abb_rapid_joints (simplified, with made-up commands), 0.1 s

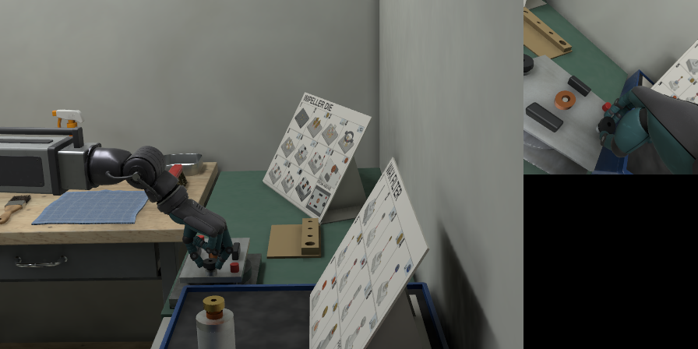R joints 45 89 36 6 -53 -10, 515 -414 993, 0 1 -100, 80 -60 -1, 22, tips 15 30 121, 24 68 123, 6 67 123, -8 28 67, -17 31 57. Torso joints 700. Base. Camera -135 -1651 1573, 51 81 -28, 84 -54 -4
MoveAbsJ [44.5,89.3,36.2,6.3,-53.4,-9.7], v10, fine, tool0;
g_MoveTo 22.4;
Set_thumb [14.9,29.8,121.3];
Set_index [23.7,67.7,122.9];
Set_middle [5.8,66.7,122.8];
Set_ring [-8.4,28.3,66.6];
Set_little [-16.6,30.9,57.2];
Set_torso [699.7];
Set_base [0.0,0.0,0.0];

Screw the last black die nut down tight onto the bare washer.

MoveAbsJ [38.3,89.2,36.0,-18.1,-56.4,31.6], v1000, fine, tool0;
g_MoveTo 7.6;
Set_thumb [16.0,37.6,119.0];
Set_index [22.7,62.3,121.9];
Set_middle [5.8,60.3,120.7];
Set_ring [-8.3,28.2,63.7];
Set_little [-16.3,31.0,57.3];
Set_base [-0.1,0.1,0.0];
